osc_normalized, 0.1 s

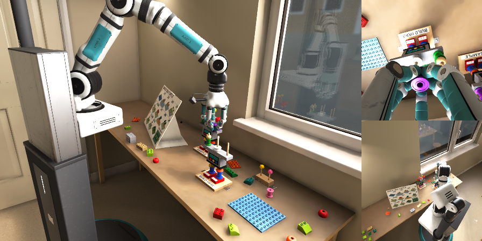R 365 -442 253, 0 1 -100, 99 11 0, 10, tips 0 -15 147, 12 -4 147, 6 9 147, -7 10 147, -14 -5 146. Base. Camera -418 -935 619, 71 61 -35, 65 -76 1

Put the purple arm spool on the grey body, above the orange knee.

[0.000, -0.150, 0.014, -0.001, 0.002, -0.029, 1.00, 0.000, 0.000, 0.000, 0.000, 0.000, 0.000, 0.000, 0.000, 0.000, 0.000, 0.000, 0.000, 0.000, 0.000, 0.000, 0.000, 0.000, 0.000]
